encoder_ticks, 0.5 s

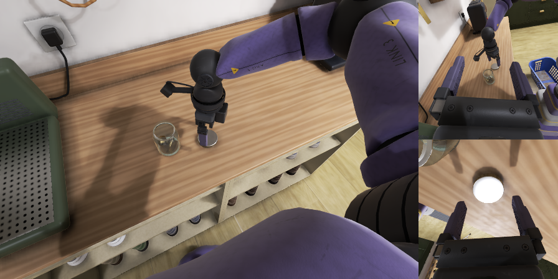R joints 99 43 -121 99 -91 62 7, 366 -166 52, 0 0 -100, 74 -68 0, 68. L joints 31 44 9 112 128 -81 120, 318 140 334, 9 -99 -7, -94 -6 -34, 68. Torso joints 390. Camera 102 -32 460, 48 -25 -84, -46 -89 0
3176,2542,668,3173,1016,2751,2131,68,2403,2551,2151,3319,3501,1127,3414,68,390

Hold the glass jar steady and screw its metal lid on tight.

3176,2534,650,3167,1016,2731,2110,68,2406,2553,2151,3319,3502,1128,3417,68,388
